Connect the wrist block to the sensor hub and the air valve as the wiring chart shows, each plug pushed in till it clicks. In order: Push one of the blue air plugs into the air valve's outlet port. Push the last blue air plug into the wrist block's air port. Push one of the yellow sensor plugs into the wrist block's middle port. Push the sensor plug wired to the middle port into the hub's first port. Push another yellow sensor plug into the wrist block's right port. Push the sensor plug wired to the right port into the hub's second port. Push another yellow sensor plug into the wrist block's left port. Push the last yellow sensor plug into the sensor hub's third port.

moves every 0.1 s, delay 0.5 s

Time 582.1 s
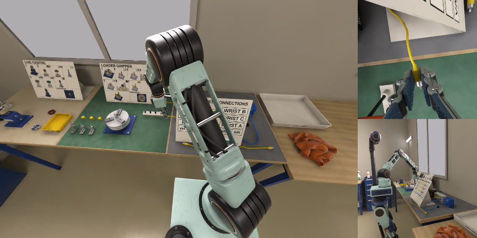C552 R480648377513599500496501400014e498527312

R506496518501528501500e498512509
R512494519502529502500
R518494520502529501500
R522497520501529500500
R523502517499529500500
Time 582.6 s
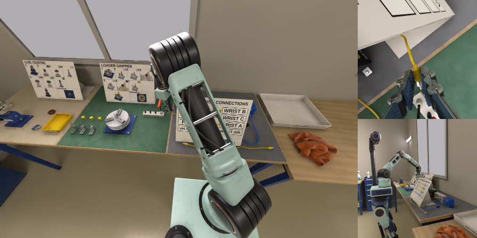C552 R482646385512599492444500417014e495534317

R525508514497529500500
R525514510496528499500
R526521506496526499500
R526527503497522500500
R526529501499515500500
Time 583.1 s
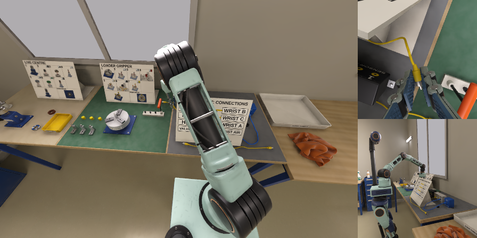C552 R491644396506599489409501459014e500540325

R524528499503508500500
R519522498505502500500
R513515498506498499500
R507508499
R502502500
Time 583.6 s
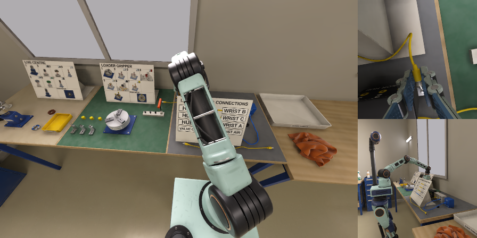C552 R505654400499598480400500507014e507550334

hold
hold
hold
R500500498
R500500497
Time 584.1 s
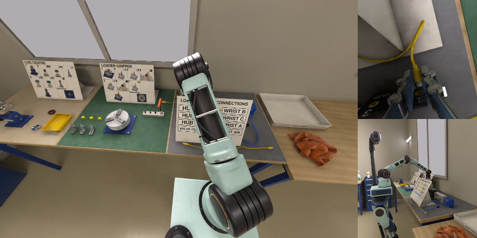C552 R513663399499599487400500509014e508548333

R502501500
R504502504
R504502506
R502500507
R501500508
R501500510501499500500
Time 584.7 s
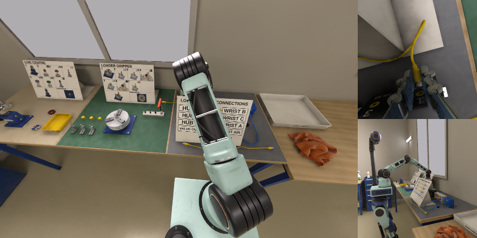C552 R513663399499599487400500509014e508548333

R501501512502499500500
R501501514
R501501512
R501501510
R501501505
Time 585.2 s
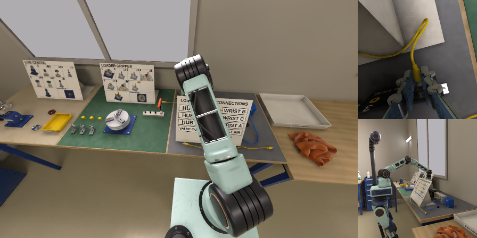C552 R515663402499599486400500509014e509552335

R500501500502500500500e494493494
R500501499
hold
hold
hold
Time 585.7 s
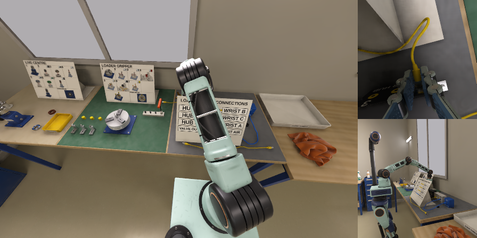C552 R515663404499599486400500508014e510553336

R501500501500500500522
hold
hold
hold
hold
hold
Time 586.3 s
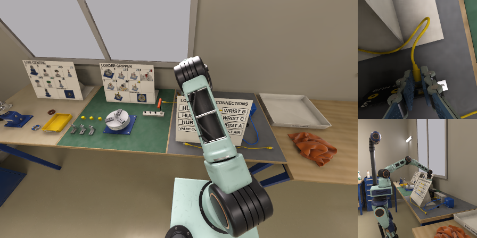C552 R515663403499599487400500508014e509552335

R500499500
R502490499500501500500
R506480498
R513473497500503500500
R520470495500504500500
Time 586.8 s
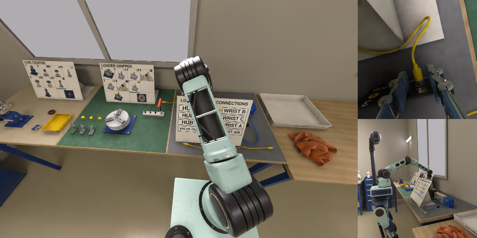C552 R515663403499599487400500508036e509552335

R530468492499506500500
R538469489499507500500
R544474488499508500500
R548478488499509500500
R551484488499510500500
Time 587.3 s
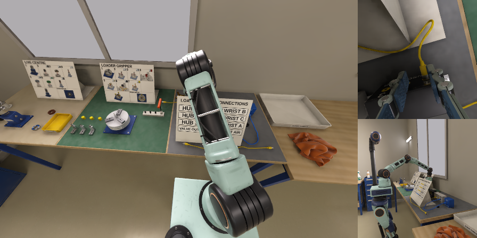C552 R519654402499599487401500512036e510547333

R552489488500510500500e520493498
R554493488500510500500e520496500
R553496489500510500500
R554499488500511499500
R552502488500511499500
